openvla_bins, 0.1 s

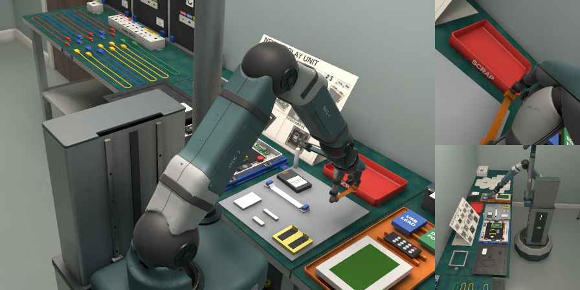R 335 121 1374, -6 83 55, 76 -32 56, 57, tips 15 -1 125, 15 98 126, 7 43 66. Base. Camera 900, 4 -85 -53

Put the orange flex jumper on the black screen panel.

128 126 120 129 129 130 112 128 128 128 128 128 128 128 129 126 128 128 128
